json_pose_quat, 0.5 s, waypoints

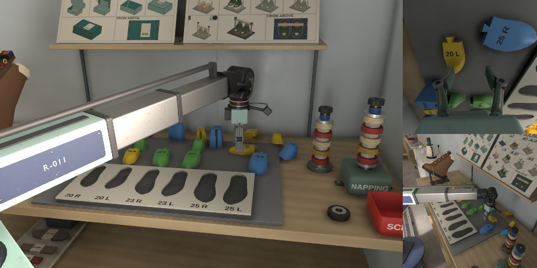R 876 88 56, 0 0 -100, -71 -70 0, 66. Base. Camera 38 -641 532, 63 68 -37, 73 -68 -2
{"arm": {"position": [0.876, 0.088, 0.056], "rotation": [0.002, -0.922, 0.387, 0.002], "gripper": 0.066}, "base": [0.000, 0.000, 0.000]}

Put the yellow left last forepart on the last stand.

{"arm": {"position": [0.922, 0.090, 0.053], "rotation": [0.002, -0.920, 0.391, 0.002]}}
